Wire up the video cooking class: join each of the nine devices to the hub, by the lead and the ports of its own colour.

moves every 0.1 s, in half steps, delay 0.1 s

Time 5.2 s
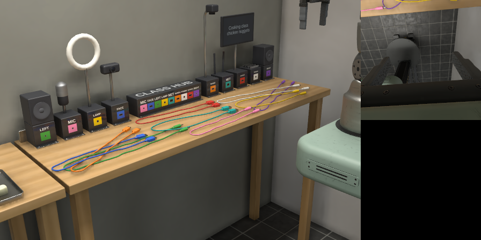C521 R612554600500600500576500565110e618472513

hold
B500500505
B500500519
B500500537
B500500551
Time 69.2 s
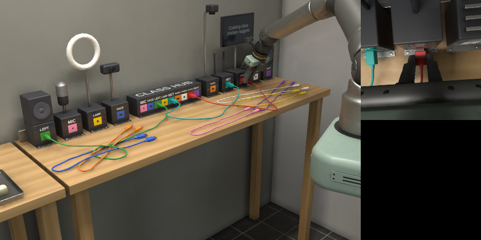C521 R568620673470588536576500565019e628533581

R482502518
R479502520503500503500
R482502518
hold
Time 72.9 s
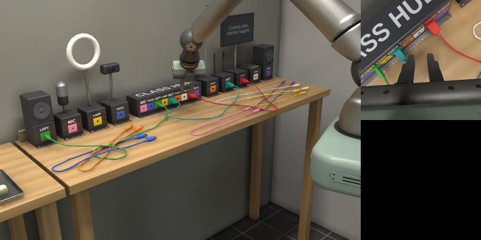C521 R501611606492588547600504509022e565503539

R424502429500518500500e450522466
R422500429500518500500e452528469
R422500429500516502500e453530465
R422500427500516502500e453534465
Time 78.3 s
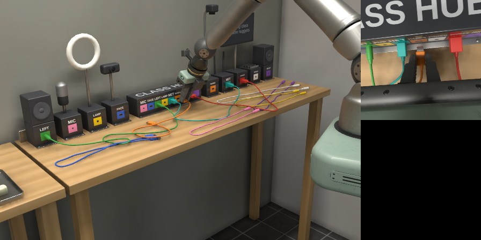C521 R500620611466588533577505564015e577508556

hold
hold
R495498505500498502500
R489498512
R489500514
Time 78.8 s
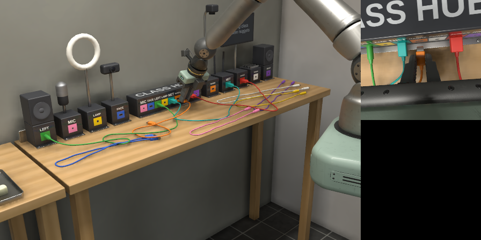C521 R499620611466588532576506564015e577509556

R492502510
R489500512
R486500517
R485502521502500502500
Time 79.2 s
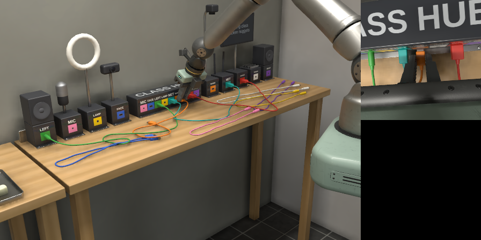C521 R497620614466588532576506565015e577511558

R485502521503500505500
R485502521
hold
hold
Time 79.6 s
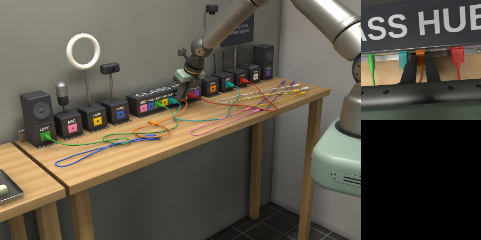C521 R497620615466589531576506565015e578513560

R489500514
R494500509503500503500
R497500503
R500500500
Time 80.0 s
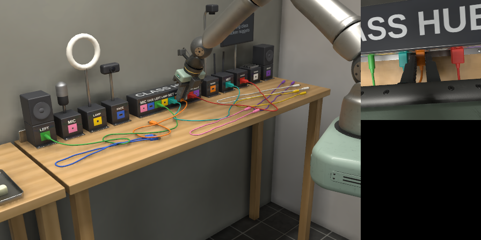C521 R497620615466589531576506565015e578513560

hold
R500498500500500500500
hold
hold
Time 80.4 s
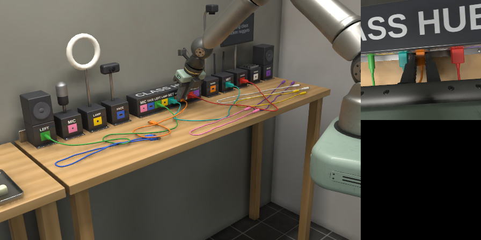C521 R497620615466588532576506565015e577512559

R500500500500500500510
R500500500500500500506
hold
hold
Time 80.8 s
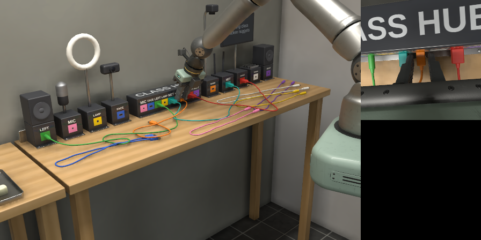C521 R497620615466588532576506565023e577512559

R502496498
R508482494
R508468483500500500503
R494462462e504466472
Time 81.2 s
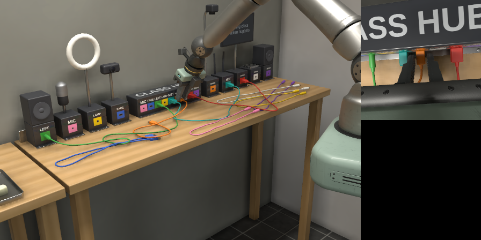C521 R497619614466588532576506565021e578511558

R475464439502498498500e488466460
R457476425503496497500
R451488419503494497500
R449496419503494497500
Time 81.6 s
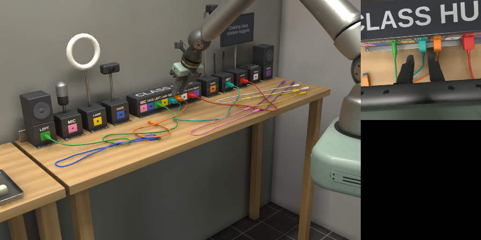C521 R493611602466588532575505566024e576504550

R449500417503494497500
R450506421
R453512426502496498500
R458522433502496498500
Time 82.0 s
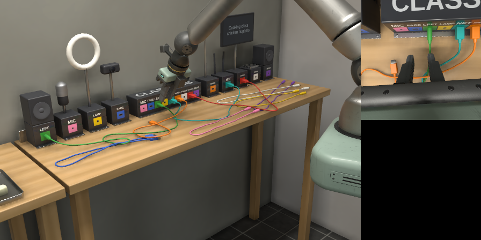C521 R482611584466588533572502569024e566501539

R464528443502496498500
R474526459
R483520474500498498500e481512492
R492512488
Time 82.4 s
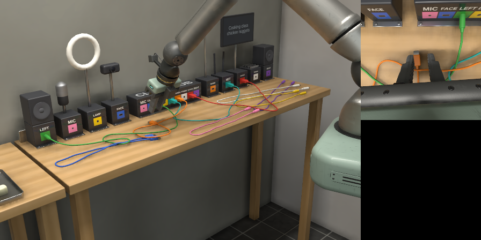C521 R474617571466588533570500571024e558504531

hold
hold
R500500500
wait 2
R500520500
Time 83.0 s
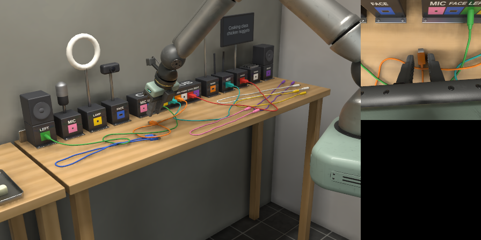C521 R473618570467588533570500571024e556505531

R500540500
R500542500
R500530500
R500516500
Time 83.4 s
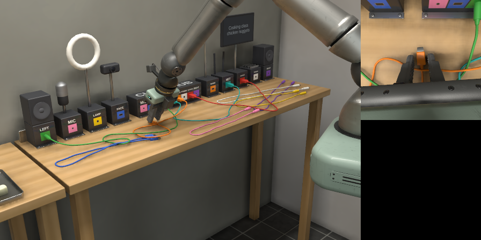C521 R473625570467588533570500571024e553508530

hold
hold
R500500500500500500476
hold
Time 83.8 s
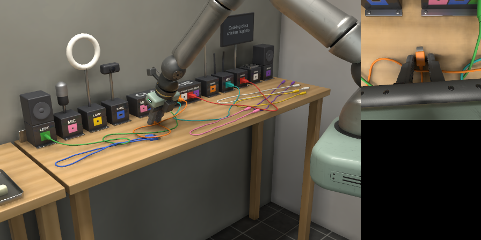C521 R473627570467588533570500571024e552509530

hold
hold
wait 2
R500478498
R502452498
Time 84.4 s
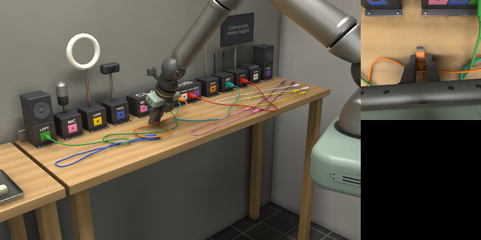C521 R473627570467588533570500571015e552509530

R516428500
R531416499
R542408497
R547410502500502500500e574442498
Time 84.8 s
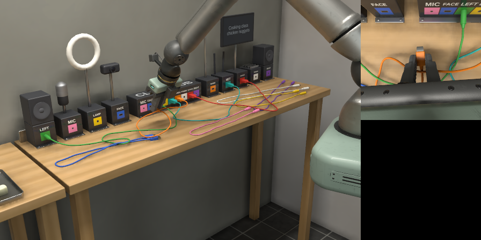C521 R478610569467588533570500571015e564496529

R559424519
R569444540498502500500
R573470557498502500500
R577490569
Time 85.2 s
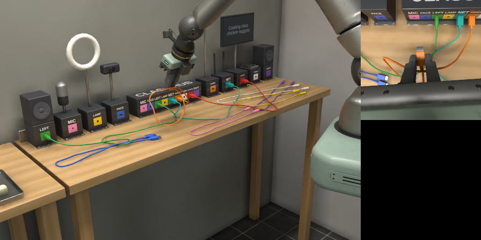C521 R491595575467588533571500570015e580488531

R578500573500504500500
R576500572
R575500574500504498500
R577500575
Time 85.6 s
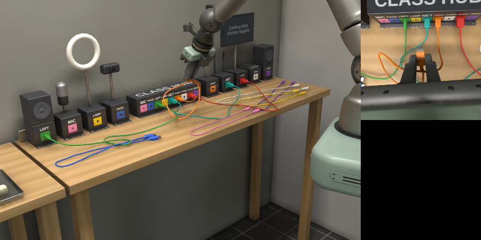C521 R506594589467588534572500569015e587487536

R575500574498502500500
R577500575e559510540
R575500574500504500500e559512538
R574502572e553514537
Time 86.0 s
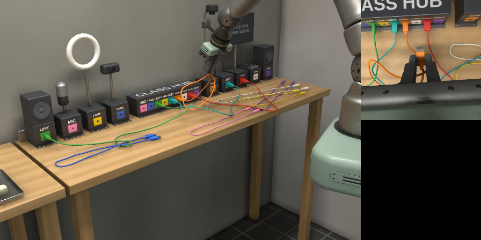C521 R523594606469589534573500568015e599488543

R567512575500502500500
R557522574500502500500
R536540570
R517556563500502500500
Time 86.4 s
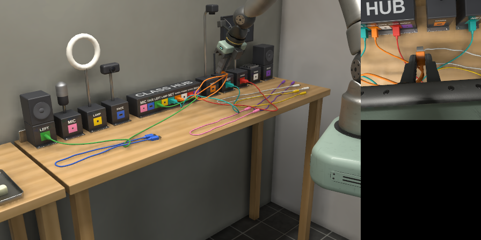C521 R538598625469589534575500566015e610495555

R501566558
R494566552
R492560543
R489554532
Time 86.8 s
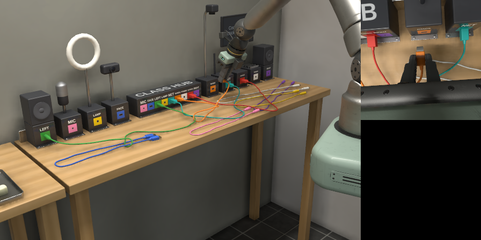C521 R538610636470589534575500566015e607504564

R489540520
R491528512
R496514507
hold
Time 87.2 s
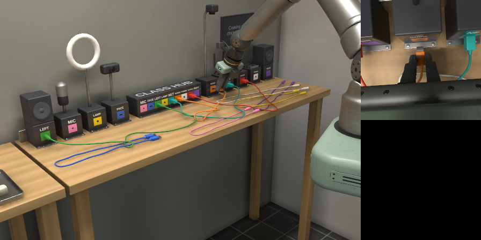C521 R536620641470589534576500566015e604512569

R500500500
hold
hold
hold
R495498505500502498500
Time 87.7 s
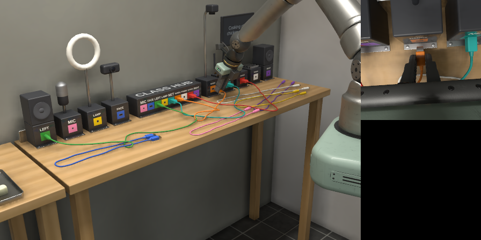C521 R536621641470589535576500566015e603513570

R492498510
R489500512
R491500512502500500500
R489500514
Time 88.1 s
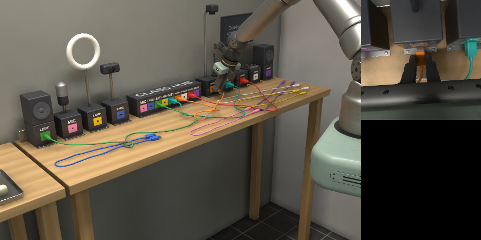C521 R534620643471589535576500565015e602514570

R484500517502500502500
R481502520503500503500
R480502524
R483502519
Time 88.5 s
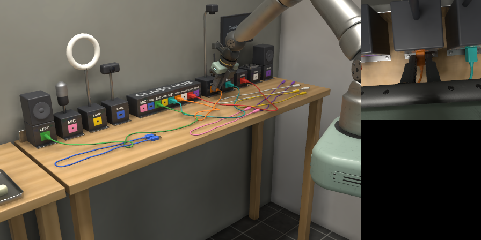C521 R533620645471589535576499565015e600516571

hold
R483500519505500505500
hold
hold
R489500514
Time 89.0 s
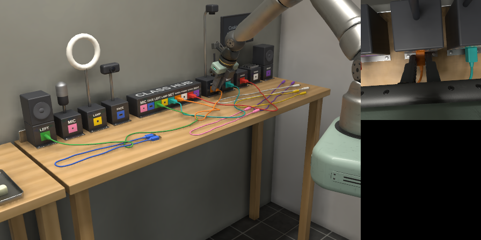C521 R533620645471589535576499565015e600516571

R494500509503500503500
R497500503
R500500500
R500500498
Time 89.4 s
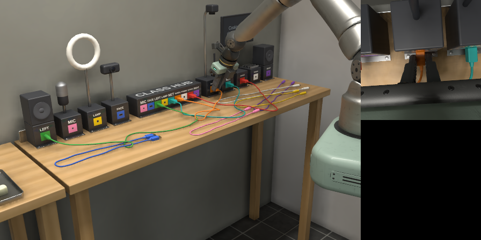C521 R533620645471589535576499565015e600516571

hold
hold
R500500498498500500510
R500500498498500500506
hold
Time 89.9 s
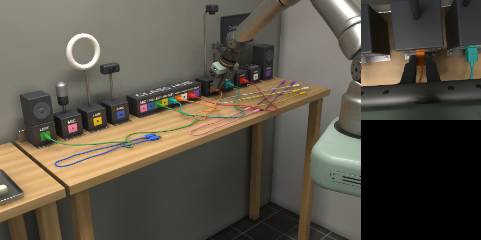C521 R533621645471589535576500565024e600515571

hold
R505488497
R508470490e519478490
R505462479500508500500
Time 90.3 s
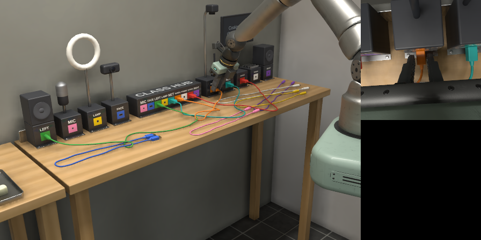C521 R533620644471589535576500565021e601515570

R493468468500520500500
R479476458500530500500
R474482453500534500500
R467488445500536500500
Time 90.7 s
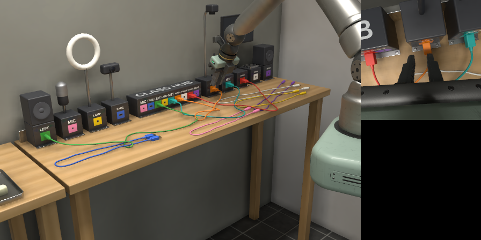C521 R532613638475589539584500554021e596506563

R457494435500536500500
R451498425500536498500
R450500421500536498500
R449500419500538500500e428496430
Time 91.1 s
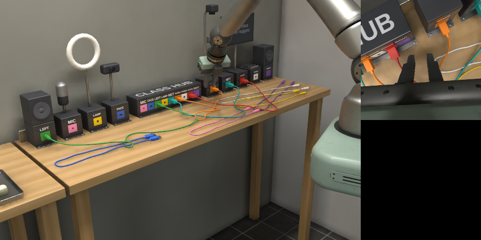C521 R523611624487589544596500529021e577500547

R447500418500538500500e438500437
R447500418500536500500e444506440
R447500418500536500500e447510443
R449500419500536500500e450512448
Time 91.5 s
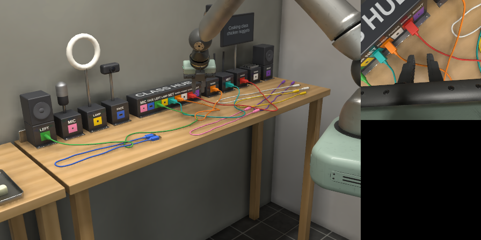C521 R512611606499589546600500502021e563499532

R449500419500536498500e453516453
R447502418500536498500e456522457
R449502419500534500500
R449500419500534500500
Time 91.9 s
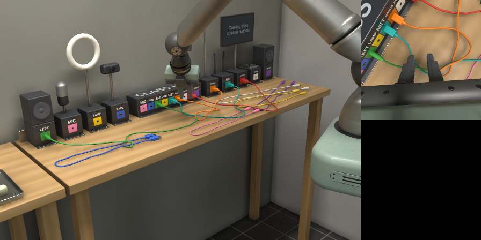C521 R501611587512588545597499474021e553503522

R449500419500536500500
R447502418500536500500
R449500419500536500500
R448502421500536500500
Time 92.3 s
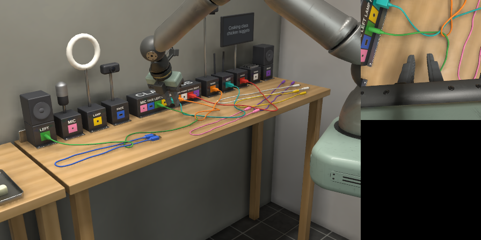C521 R490611569524588540586500449021e544510513

R448502421500536500500
R453506426500534500500
R459514435500534500500
R467522447500534500500
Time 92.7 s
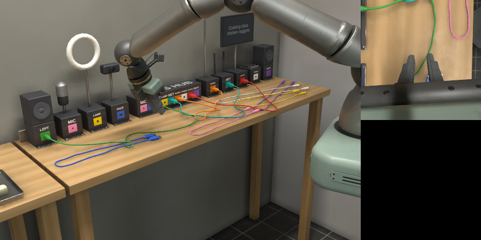C521 R479611551534588532569500428021e536520507

R473528457500534500500
R480526469500528500500
R486520482500518500500
R492512490500510500500
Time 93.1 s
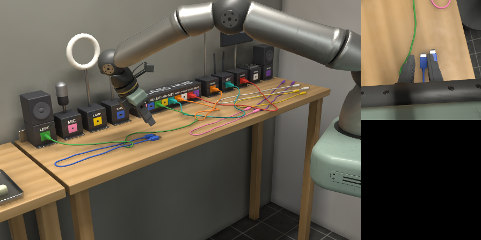C521 R473617542541588523549500413021e530532505

hold
hold
hold
R491512496
